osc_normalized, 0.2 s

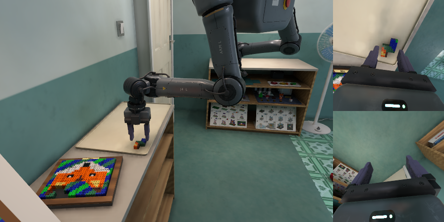R 266 -379 29, 0 0 -100, 0 100 0, 94. L 209 421 45, 0 0 -100, -75 -66 0, 52. Base. Camera -403 839 481, 67 -62 -40, -69 -72 -2

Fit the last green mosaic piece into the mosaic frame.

[0.000, 0.000, 0.000, 0.000, 0.000, 0.000, -1.00, 0.002, 0.004, -0.060, 0.000, -0.001, -0.013, -0.12, 0.000, 0.000, 0.000]
